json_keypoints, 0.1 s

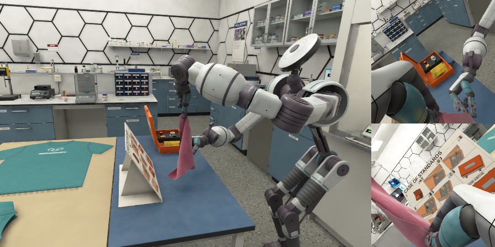R 747 174 955, 13 98 -17, 99 -13 0, 0, tips 22 47 154, 25 66 155, 9 54 93. L 795 225 1172, 0 -2 -100, -4 100 -2, 0, tips 19 -48 154, 25 -63 155, 9 -56 79. Base. Camera 903 1322 1445, -10 -95 -28, -99 10 3
{"right": {"points": [731.9, 56.9, 974.7, 737.5, 175.5, 954.8, 757.3, 172.9, 954.9], "thumb": [21.7, 47.3, 154.3], "index": [25.3, 65.8, 155.5], "middle": [8.7, 54.1, 93.0]}, "left": {"points": [795.2, 227.2, 1292.0, 794.6, 235.0, 1171.8, 795.4, 215.0, 1172.2], "thumb": [18.9, -48.1, 153.6], "index": [25.4, -63.1, 154.7], "middle": [8.8, -55.7, 78.8]}, "base": [0.0, 0.0, 0.000]}

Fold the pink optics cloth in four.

{"right": {"points": [730.2, 45.0, 989.8, 735.5, 163.6, 969.8, 755.4, 161.0, 969.9], "thumb": [21.7, 52.6, 153.5], "index": [26.3, 59.8, 153.5], "middle": [8.6, 54.1, 93.1]}, "left": {"points": [795.1, 226.8, 1292.1, 794.5, 234.6, 1172.0, 795.3, 214.6, 1172.3], "thumb": [23.1, -68.1, 146.8], "index": [28.6, -44.4, 146.9], "middle": [8.8, -55.3, 79.2]}, "base": [0.0, -0.1, 0.000]}
